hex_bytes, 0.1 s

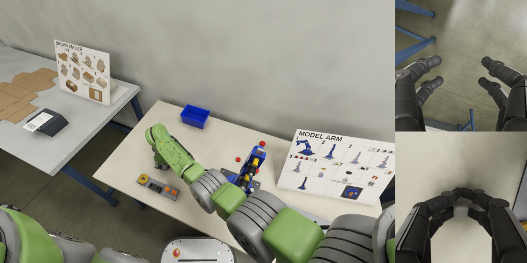R -160 782 391, -1 100 -1, -40 -1 -92, 0, tips 19 -4 145, 18 5 146, -18 17 145, -18 -19 146. L -602 594 75, 1 100 0, 1 0 -100, 58, tips 18 37 146, 18 -37 147, -18 -37 147, -18 37 147. Base. Head 0 52. Camera 796, 0 79 61, 100 0 0

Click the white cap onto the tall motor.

8018007CD800800800FFF80080080080080080080080080080080080080080080080080080089B800800800800800800800800800800800800800800800800800
